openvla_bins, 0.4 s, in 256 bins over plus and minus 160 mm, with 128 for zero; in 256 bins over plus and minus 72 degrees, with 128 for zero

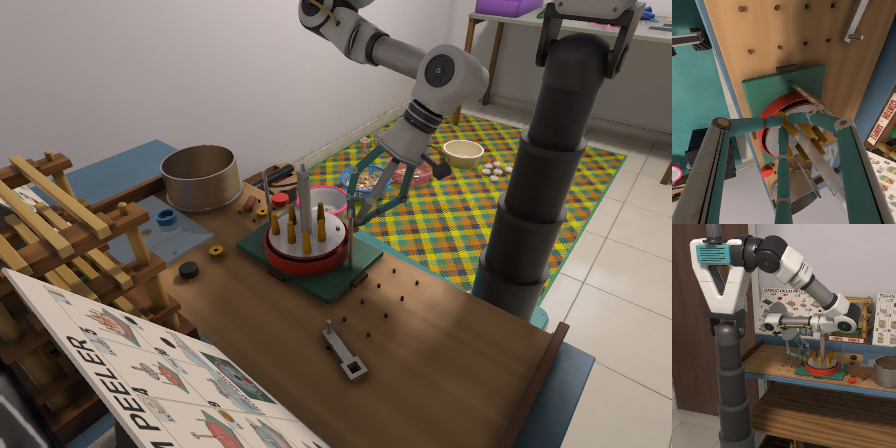R 39 -8 774, -46 75 47, -86 -25 -45, 8, tips 0 -8 197, 11 6 198, -11 5 199. Base. Camera 567, -2 -80 -60

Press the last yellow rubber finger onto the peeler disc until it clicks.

118 123 134 125 124 134 0 128 127 129 128 128 128 129 128 128 128 128 128
